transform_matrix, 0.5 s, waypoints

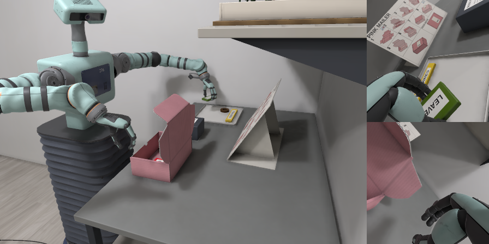R 434 -316 202, 17 2 -99, 98 12 17, 26, tips 13 20 104, 18 59 106, 4 58 106. L 448 552 95, 0 1 -100, -87 50 0, 44, tips 13 -9 105, 17 -66 105, 3 -66 106. Base. Camera 881 -917 578, -35 85 -39, 93 37 -3
right matrix: -0.126 0.977 0.171 0.434 0.992 0.124 0.024 -0.316 0.003 0.172 -0.985 0.202; gripper: 0.026; thumb: 0.013 0.020 0.104; index: 0.018 0.059 0.106; middle: 0.004 0.058 0.106
left matrix: -0.496 -0.869 0.001 0.448 -0.868 0.496 0.010 0.552 -0.009 0.004 -1.000 0.095; gripper: 0.044; thumb: 0.013 -0.009 0.105; index: 0.017 -0.066 0.105; middle: 0.003 -0.066 0.106
base: 0.000 0.000 0.000

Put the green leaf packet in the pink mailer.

right matrix: -0.126 0.977 0.170 0.434 0.992 0.123 0.027 -0.317 0.005 0.172 -0.985 0.201; thumb: 0.013 0.019 0.105
left matrix: -0.288 -0.958 -0.004 0.430 -0.958 0.288 0.004 0.360 -0.003 0.005 -1.000 0.121; gripper: 0.029; thumb: 0.014 -0.026 0.103; index: 0.017 -0.056 0.104; middle: 0.004 -0.059 0.104
